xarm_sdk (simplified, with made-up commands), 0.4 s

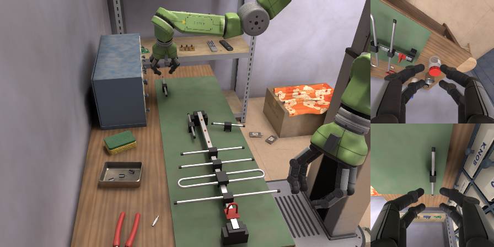R 587 -328 120, 1 -43 -90, 100 5 -1, 30, tips 18 -23 147, 18 23 147, -18 23 147, -18 -23 146. L 360 465 209, 38 20 -91, -48 88 0, 30, tips 19 23 147, 18 -23 146, -18 -22 146, -18 22 146. Base. Camera 660 844 683, -11 -80 -58, -99 14 -1
right.set_servo_cartesian([587.0, -328.5, 120.0, -179.3, 25.5, 93.0])
right.set_gripper_position(203)
right.move_thumb(18.2, -23.3, 146.6)
right.move_index(18.4, 22.8, 146.5)
right.move_middle(-18.4, 22.7, 146.6)
right.move_ring(-18.4, -23.1, 146.5)
left.set_servo_cartesian([359.7, 464.9, 209.4, -179.8, 25.1, -151.6])
left.set_gripper_position(203)
left.move_thumb(18.6, 22.8, 146.6)
left.move_index(18.4, -23.3, 146.5)
left.move_middle(-18.4, -22.5, 146.3)
left.move_ring(-18.4, 22.5, 146.1)
base.move(0.0, 0.0, 0.0)

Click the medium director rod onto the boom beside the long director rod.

right.set_servo_cartesian([588.3, -341.4, 93.7, -179.5, 25.7, 91.0])
right.set_gripper_position(206)
right.move_thumb(18.2, -23.9, 146.4)
right.move_index(18.4, 22.9, 146.2)
right.move_middle(-18.4, 22.3, 146.6)
right.move_ring(-18.4, -22.4, 146.5)
left.set_servo_cartesian([359.6, 464.9, 209.4, -179.8, 25.1, -151.5])
left.set_gripper_position(204)
left.move_index(18.4, -23.0, 146.4)
left.move_middle(-18.4, -22.6, 146.2)
